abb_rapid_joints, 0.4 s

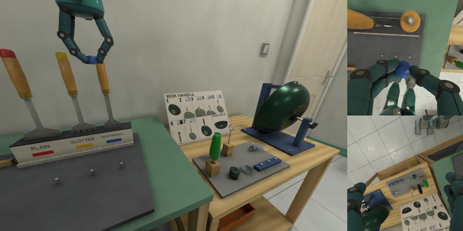R joints 120 90 -64 110 127 -116 -33, 329 -296 455, -1 0 -100, 0 100 0, 126, tips 0 -75 146, 12 74 147, -12 74 147. L joints 114 60 -84 79 -70 95 -25, 534 208 318, -1 0 -100, 36 -93 0, 14, tips 0 15 145, 12 -16 146, -12 -16 146. Torso joints 470. Base. Camera 201 0 281, 94 0 -35, 0 -100 0
T_ROB_R: MoveAbsJ [120.4,90.3,-64.2,109.6,126.7,-115.5,-33.5], vmax, fine, tool0;
T_ROB_R: g_MoveTo 126.1;
T_ROB_R: Set_thumb [0.0,-74.9,145.6];
T_ROB_R: Set_index [11.5,73.7,146.7];
T_ROB_R: Set_middle [-11.5,73.7,146.7];
T_ROB_L: MoveAbsJ [113.6,59.9,-84.1,78.9,-70.3,94.7,-25.3], vmax, fine, tool0;
T_ROB_L: g_MoveTo 13.7;
T_ROB_L: Set_thumb [0.0,14.5,145.2];
T_ROB_L: Set_index [11.5,-16.2,146.3];
T_ROB_L: Set_middle [-11.5,-16.4,146.3];
Set_torso [470.5];
Set_base [0.0,0.0,0.0];

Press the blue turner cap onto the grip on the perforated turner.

T_ROB_R: Set_index [11.5,73.6,146.8];
T_ROB_R: Set_middle [-11.5,73.6,146.8];
T_ROB_L: MoveAbsJ [116.0,53.0,-84.0,59.5,-71.7,100.5,-36.5], vmax, fine, tool0;
T_ROB_L: g_MoveTo 0.3;
T_ROB_L: Set_thumb [0.0,1.8,139.8];
T_ROB_L: Set_index [11.5,-6.4,143.2];
T_ROB_L: Set_middle [-11.5,-6.4,142.7];
Set_base [0.0,0.1,0.0];
